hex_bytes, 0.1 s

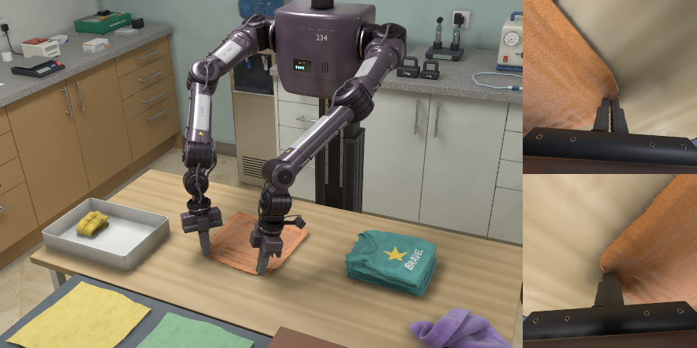R -210 968 1342, 7 97 -24, 96 0 29, 0. L -52 968 1248, -24 97 -7, 29 0 -96, 3. Base. Camera 985, -2 47 88, 100 5 0

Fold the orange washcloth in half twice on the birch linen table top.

7F18017D07FB827803A9E7FF8008007FF80B800F79800800800
